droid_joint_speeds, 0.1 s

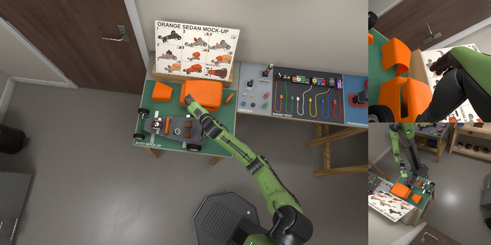R joints 23 29 92 -60 1, 634 -431 1038, 26 -48 -84, 94 -6 33, 96, tips 15 -12 123, 22 104 125, 4 106 125, -13 107 121. Torso joints 794. Base. Camera 450 -64 2220, 15 -22 -97, -83 -56 0

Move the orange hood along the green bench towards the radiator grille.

[-0.03, 0.02, 0.05, -0.02, 0.03, 0.00, 0.000, 0.000, 0.000, 0.000, 0.000, 0.000, 0.000, 0.000, 0.000, 0.000, 0.000, 0.000, 0.000, 0.275, 0.000, -0.03]
